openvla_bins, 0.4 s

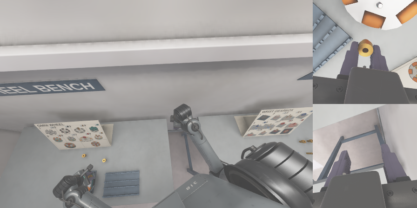R 129 130 701, 0 42 91, 7 -90 42, 56. L -434 480 689, 0 41 91, -65 -69 31, 24. Base. Camera 1807, 0 -42 -91

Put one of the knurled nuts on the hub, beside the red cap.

128 128 128 128 128 128 153 90 144 117 127 108 86 39 128 128 128
